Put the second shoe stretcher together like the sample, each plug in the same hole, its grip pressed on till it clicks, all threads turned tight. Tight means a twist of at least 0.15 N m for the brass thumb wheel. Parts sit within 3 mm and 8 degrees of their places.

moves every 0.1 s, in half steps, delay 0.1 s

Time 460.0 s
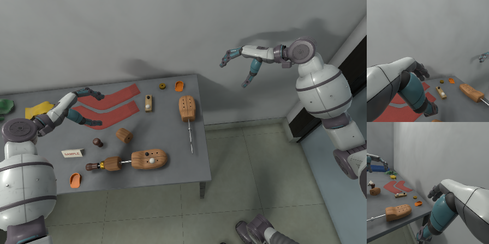C561 R535656391452587490430468564106t521495653i530621654m506621654e638674305 L398653351558579520497526404086t522495653i534389655m509389654e409627216

R417518492512470480500 L497556506486534514500
R417520492512470480500 L500558506486534514500e513468582
R417520492513468482500 L503558506486534514500e517466584
R415522490513468482500 L503558503486532514500e523468587
R415522490513468482500 L504556504486532514500e531468590
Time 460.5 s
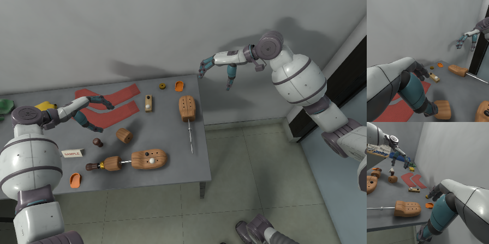C561 R514662388471595490410477538106t521495653i530621654m506621654e628668324 L398669351551586493465513407086t522495653i534389655m509389654e413620238

R418526490513468482500 L506552503487530515500
R418530490512468483500 L506542503490526513500
R420530489512468483500e426484547 L503528500491518508500
R422534489513470482500e424486540 L501512501
R432536490512472483500e433488531 L500508500497504503500
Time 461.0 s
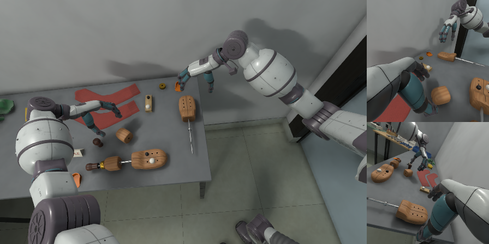C561 R496669386488599494401489511106t521495653i530621654m506621654e615664335 L398679350541588476446502416086t522495653i534389655m509389654e419615253

R451534492509478486500
R470526495506484492500
R487516498504492496500
R497506500
hold
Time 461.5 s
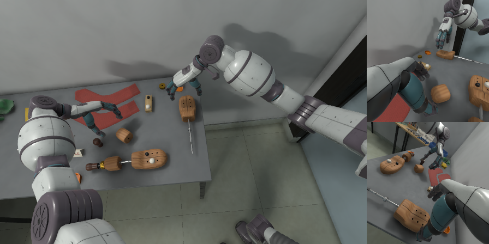C561 R485677384500600500400500493106t521495653i530621654m506621654e603661341 L398680350539588474445500417086t522495653i534389655m509389654e420614255

hold
hold
R500514500t500501500i500498500m500499500 L509510494m500501500
R500530500t500505500i500495500m500496500 L520522489t500497500i500503500m500504500
R500550500t500505501i500496501m500499500 L530540482t500496500i500504500m500505500
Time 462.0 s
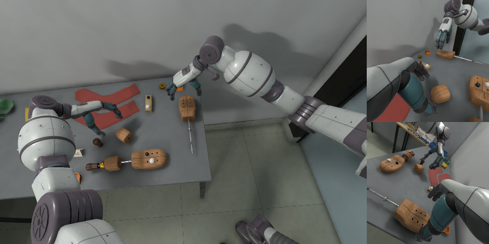C561 R485678384500600500400500493105t521495653i530621654m506621654e603662340 L399681350539588474445500417086t522495653i534389655m509389654e420615254

R499558501t500514501i500491501m500495500 L533548479t500496500i500504500m500505500
R501564501t500501500i500499500m500498500 L533554479t500496500i500504500m500505500
R501560501t500505500i500496500m500498500 L529554481t500496500i500504500m500505500
R500548500t500497499i500501499m500499500 L523546486t500496500i500504500m500505500
R500536500t500502500i500497500m500495500 L516534490t500496500i500504500m500505500
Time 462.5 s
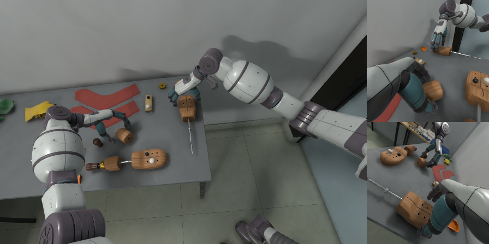C561 R485692384500600500400500493091t522503654i530614655m506617654e605665336 L407693345539588474445500417074t522490653i533395655m509397655e419626244

R500520500t500503500i500496500 L507518496t500496500i500504500m500505500
Ri500494500m500495500 Lt500496500i500505500m500505500
R499500499m500495500 Lt500496500i500505500m500505500
Rt500498500i500495500m500495500 Lt500496500i500505500m500505500
Ri500500501m500495500 Lt500496500i500505500m500505500
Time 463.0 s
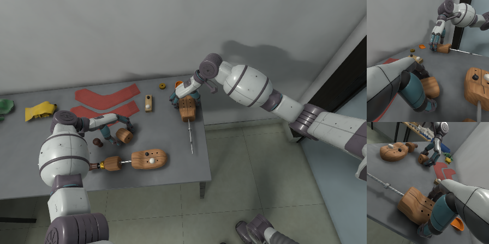C561 R485697385500600500400500493083t522506654i530608654m506610654e605666335 L409697344539588474445500417061t522484653i533402655m509404655e420629242

Rm500495500 Lt500496500i500505500m500505500
Rt500498500i500501500m500495500 Lt500496500i500506500m500505500
Rt500501500m500499500 Lt500496500i500506500m500505500
Rt500514500i500493499m500496499 Lt500495499i500503499m500502499
R500500497500502500500t501527499i500485500m500493499 Lt501482497i499507498m500506497
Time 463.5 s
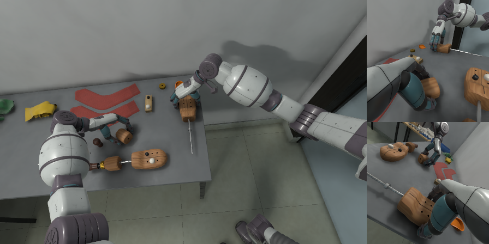C561 R485697384500600500400500493082t522503654i530608655m506604655e605666335 L409698344539588474445500417051t522481654i534409655m509411655e420629242

R502500484500506500500t501531498i500482499m500490498 Lt502471494i499512497m500511496
R503500469500510500500m500489498 L500496500t502469493i499514497m500513496
R506500449500514500500t502531497i500480498m500486498 L500478497t503469493i499516497m500515496e487490487
R508500434500520500500 L502456493500496500500e475488468
R508500425500522500500e524532444 L503434477500484500500
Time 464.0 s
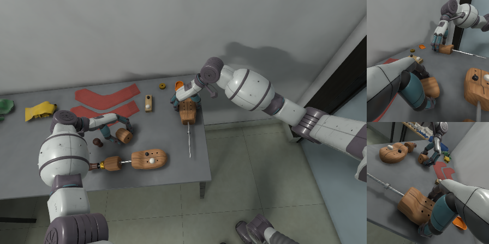C561 R486697379500600500400500500077t521507654i530605655m506604654e608669331 L409696344539588474445500417047t521478653i534409654m509411654e419628242

R508500422500524500500 L511426459501472499500
R508500422500524500500 L514434437501466499500
R508500422500524500500 L521448421500462497500
R508502425500522500500 L525462414500460497500
R508502425500522500500 L527472410500462497500
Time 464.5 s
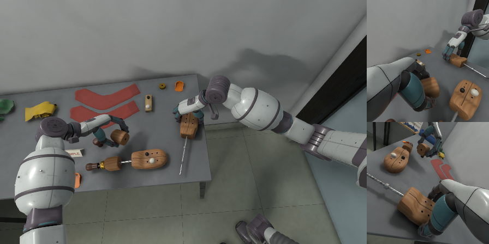C561 R488697359499600500402499521076t521507654i530605655m506604654e614677316 L412680333543589484465500406047t521478653i534410654m509412654e409629212

R507502424499522499500 L528482406501462496500e487488343
R508502422499524499500 L530488404501462496500
R508502422500524500500 L530494404500462497500
R508502422501522499500 L530498404500462497500
R508504425500522497500 L531500406500462497500
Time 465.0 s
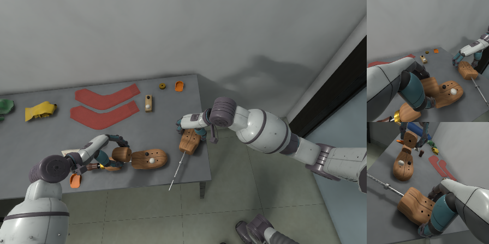C561 R491697340499600500409499541076t521507654i530605655m506604654e616683299 L420676310546589500499500400047t521478653i534410654m509412654e406625173

R508504428499522499500 L531504406501462499500
R505504439500518500500 L533510407500462500500
R504504455501512499500 L533514407499464499500
R502504476500506497500 L535516410500464497500
L537520411500462497500
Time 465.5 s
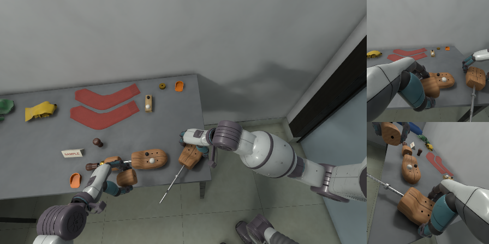C561 R493697324499600500417499556076t521507654i530605655m506604654e616688282 L428677287544589516533500406047t521478653i534410654m509412654e411611141

Rt503532497i499481498 L537522417499464499500t504469493m499515495
L537526423499466499500
L535530430499468499500
L536538434499468499500
L538544441500468500500e519492473
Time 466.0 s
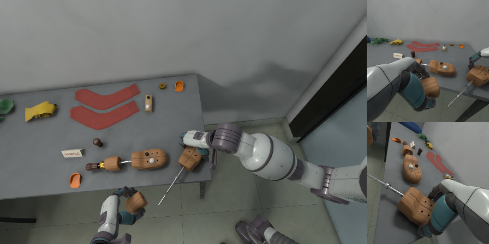C561 R493697323500600500417500556076t521507654i529605655m505604654e616688281 L437683266538588529561500421047t522478653i534410654m509412654e418598122

L540554450500466500500e522520482
L539554465499468501500e524548488
L530548485499474501500
L517534497500482500500
L506520503
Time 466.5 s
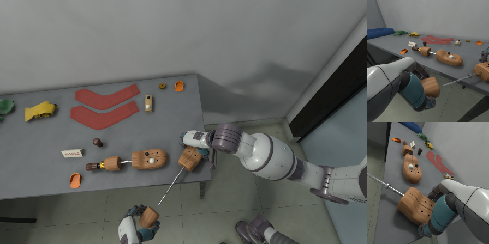C561 R493697323500600500417500556076t521507654i529605655m505604654e616688281 L447696256528588539581500441047t522478653i534410654m509412654e425606117

L501508501
L501502501499500501500
R500502500
hold
hold
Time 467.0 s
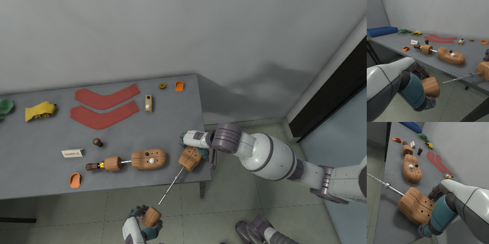C561 R493697323500600500417500556076t522507654i529605655m505604654e616688281 L448698256527588539582500443047t522478653i534410654m509412654e425608117

L501500507497500497500
L504500516494500494500
L505500520494500494500
L507500518494500494500
L507498516
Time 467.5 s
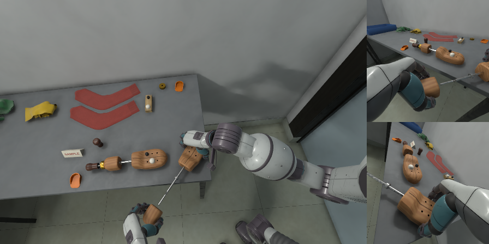C561 R493697323500600500417500556076t522507654i529605655m505603654e616688282 L448698259529588537582496443047t522478653i534410654m509412654e425611119

L505498511
L506500509
L507500507
L507500507
L506498509
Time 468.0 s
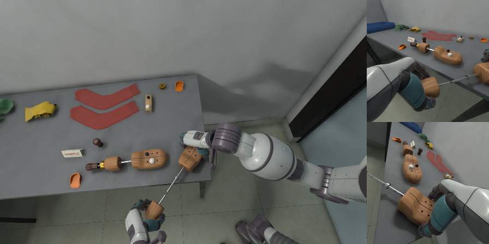C561 R493697323500600500417500556076t522507654i529605655m505603654e616688282 L450698262531588536582494443047t522478653i534410654m509412654e426616121

hold
L501500501
hold
L500500500
L500500503
L507500510
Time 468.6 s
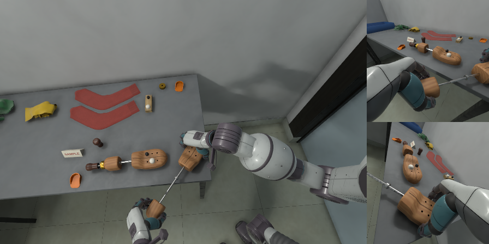C561 R493697323500600500417500556076t522507654i529605655m505603654e616688282 L451698263531588536582494443047t522478653i534410654m509412654e426617121

L514498520
L524498533
L529500541
Rt501532497 L535500547e514566540
L536498549e513566545
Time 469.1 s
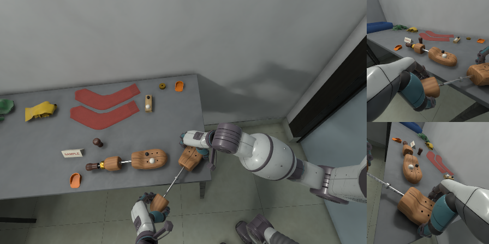C561 R493697323500600500417500556076t522507654i529605655m505603654e616688282 L456698270531588536582494444047t522478653i534410654m509412654e429630128

L536498549e518566547
L536500549e518564547
L532498544
L529500539
L521500530
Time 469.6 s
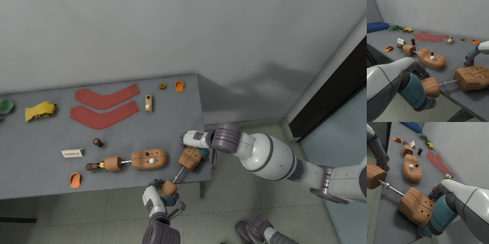C561 R493697323500600500417500556076t521507654i529605654m505603654e616688282 L465697282531588536582494444047t523478653i534410654m509412654e433645139

L514502520t502476496i498512498m499511497
Lt501492499i499504499m500504499
L503500503t501500500i500499500m500499500
Lt501500500
Lt501500500i501499500m500499500
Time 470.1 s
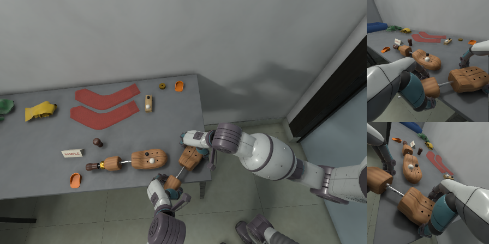C561 R493697323500600500417500556076t521507653i529605654m505604654e616688282 L467697286530588536582494444049t522480653i533409654m509412654e434648142

Li500499500m500498500
Lt500502500i500497500m501496501
Lt500505500i500493500m501489501
Lt499508500i500491500m501484501
Lt499506500m500483500
Lt499501500m499487500
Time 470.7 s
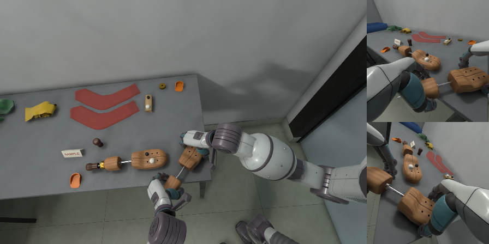C561 R493697323500600500417500556076t521507653i529605654m505604654e616688282 L467697286530588536582495444066t522487653i534400655m510401654e434649142

hold
Lt500498500
Lm499498501
L497502497m499499501
L492486491m499500501
L482464484m499501501
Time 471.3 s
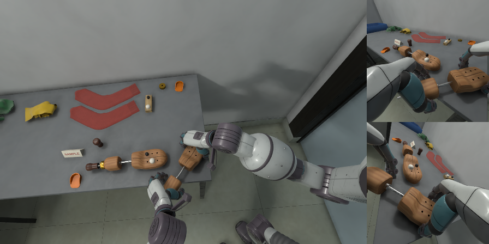C561 R493697323500600500417500556076t521507653i529605654m505604654e616688282 L467697286530588536582495444071t521486653i534398654m509393654e434649142

L464440480499500501500m500504500
L447428482497500503500m501505500e451430486
L425436497494498503500
L409452518493498504500
L407466542491498506500
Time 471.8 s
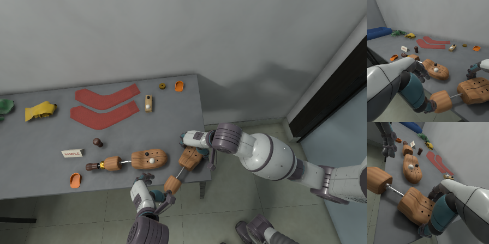C561 R493697323500600500417500556076t521507653i529605654m505604654e616688281 L451681283528590533583495445068t521486653i534398654m509398655e423634140

L414470564491498506500t500499500i500502500m500502500
L431476584491498506500t500495500i500505500m500505500e476526590
L445480595493498507500m500505500e481536607
L459486604493498507500t500496500i500505500m500506500e488542620
L471490608493496507500t500496500i500504500e495542627
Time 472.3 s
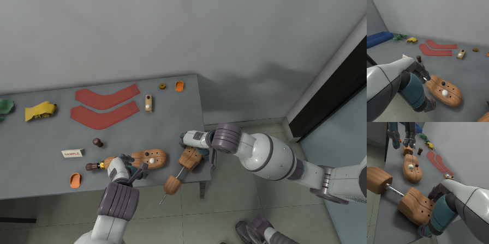C561 R493697323500600500417500556076t521507653i529605654m505603654e616688282 L435676301524593527584494446060t521482653i534403655m509402655e418638157

L480490611493496507500t500498500i500501500m500502500e501536633
L487492613493498510500t501488499i499506500m500506499e506528633
L493496613493498510500t500499500i500501500m500501500e511520632
L498498613493496507500t500495499i500504499m500503499e515514630
L502500615493496507500t499504500i500498500m500497500e519508629
